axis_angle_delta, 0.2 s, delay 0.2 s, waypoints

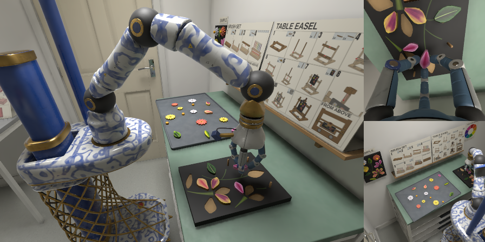R 502 -314 80, -1 0 -100, 66 75 0, 24, tips 0 -19 147, 18 11 146, -18 11 146. Base. Camera 260 -673 470, 14 86 -49, 98 -20 -6

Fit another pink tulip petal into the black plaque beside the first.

position: 1.4 -6.4 -1.0; rotation: -0.01 -0.05 1.00 10.4; gripper: 1.0; thumb: 0.0 0.3 -0.1; index: -0.3 -0.2 -0.1; middle: 0.3 -0.2 -0.1
base: 0.0 0.0 0.0
